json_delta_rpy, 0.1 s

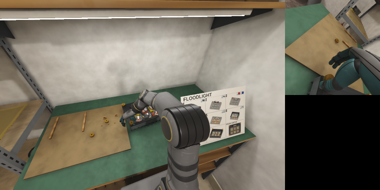R 435 82 78, 0 0 -100, 22 98 0, 44, tips 12 9 105, 18 65 106, 4 65 106. Base. Camera 21 131 620, 75 -24 -62, -31 -95 0

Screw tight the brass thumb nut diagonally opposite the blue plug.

{"arm": {"position": {"x": 2.3, "y": 3.7, "z": 0.0}, "grip": 0.37, "thumb": {"thumb_x": -0.1, "thumb_y": 0.9, "thumb_z": 0.1}}}
